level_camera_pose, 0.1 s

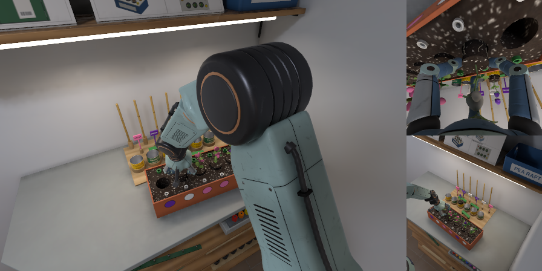R -84 583 514, 0 91 40, -85 -21 48, 45, tips 0 -32 147, 29 19 147, -21 13 145. Base. Camera 1574, 0 63 77, 100 0 0
R479646379500591540415479548045t500500500i500500500m500500500 B500500500

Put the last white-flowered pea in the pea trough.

R479649378500591540415479548030t500508498i493490497
